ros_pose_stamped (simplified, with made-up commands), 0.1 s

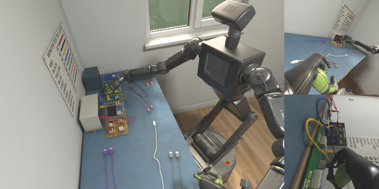R 652 -525 45, 78 -36 -52, 54 81 25, 1, tips 18 34 106, 18 57 108, 7 44 69, -10 40 61, -21 40 55. L 442 363 136, -49 -71 -50, -82 57 0, 16, tips 17 -25 106, 17 -68 108, 6 -44 74, -10 -40 66, -22 -39 60. Base. Camera 787 588 898, -28 -71 -65, -90 43 -9
right_pose: {position: {x: 0.6518, y: -0.5253, z: 0.0451}, orientation: {x: 0.310, y: 0.814, z: -0.032, w: 0.490}}
right_gripper: {position: 0.0010}
right_thumb: {thumb_x: 0.0181, thumb_y: 0.0345, thumb_z: 0.1063}
right_index: {index_x: 0.0184, index_y: 0.0575, index_z: 0.1080}
right_middle: {middle_x: 0.0065, middle_y: 0.0436, middle_z: 0.0688}
right_ring: {ring_x: -0.0099, ring_y: 0.0400, ring_z: 0.0609}
right_little: {little_x: -0.0207, little_y: 0.0400, little_z: 0.0546}
left_pose: {position: {x: 0.4416, y: 0.3633, z: 0.1362}, orientation: {x: 0.399, y: -0.769, z: 0.232, w: 0.442}}
left_gripper: {position: 0.0156}
left_thumb: {thumb_x: 0.0170, thumb_y: -0.0252, thumb_z: 0.1062}
left_index: {index_x: 0.0171, index_y: -0.0681, index_z: 0.1077}
left_middle: {middle_x: 0.0063, middle_y: -0.0435, middle_z: 0.0742}
left_ring: {ring_x: -0.0099, ring_y: -0.0400, ring_z: 0.0660}
left_little: {little_x: -0.0215, little_y: -0.0390, little_z: 0.0595}
base: {forward: 0.0000, left: 0.0000, turn_left: 0.000}

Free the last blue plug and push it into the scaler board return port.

right_pose: {position: {x: 0.6527, y: -0.5250, z: 0.0448}, orientation: {x: 0.310, y: 0.814, z: -0.033, w: 0.489}}
right_gripper: {position: 0.0000}
right_thumb: {thumb_x: 0.0208, thumb_y: 0.0567, thumb_z: 0.0917}
right_index: {index_x: 0.0234, index_y: 0.0354, index_z: 0.0918}
right_middle: {middle_x: 0.0065, middle_y: 0.0436, middle_z: 0.0657}
right_ring: {ring_x: -0.0099, ring_y: 0.0404, ring_z: 0.0582}
right_little: {little_x: -0.0208, little_y: 0.0399, little_z: 0.0526}
left_pose: {position: {x: 0.4420, y: 0.3632, z: 0.1361}, orientation: {x: 0.399, y: -0.769, z: 0.232, w: 0.442}}
left_gripper: {position: 0.0159}
left_thumb: {thumb_x: 0.0168, thumb_y: -0.0246, thumb_z: 0.1066}
left_index: {index_x: 0.0166, index_y: -0.0689, index_z: 0.1071}
left_middle: {middle_x: 0.0063, middle_y: -0.0437, middle_z: 0.0742}
left_ring: {ring_x: -0.0100, ring_y: -0.0402, ring_z: 0.0659}
left_little: {little_x: -0.0210, little_y: -0.0392, little_z: 0.0594}
